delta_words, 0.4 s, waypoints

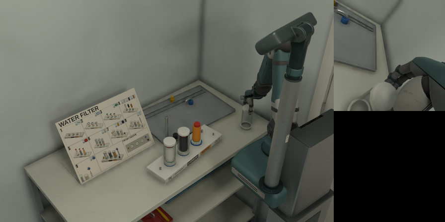R 398 1254 1658, 0 100 0, -7 0 100, 51, tips 15 13 125, 24 79 125, 6 79 125. Base. Camera 1378, -1 61 79, 100 1 0

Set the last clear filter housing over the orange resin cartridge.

R left 39 up 49 near 22 ccw 6 close 15t501519497i499490499m500489497
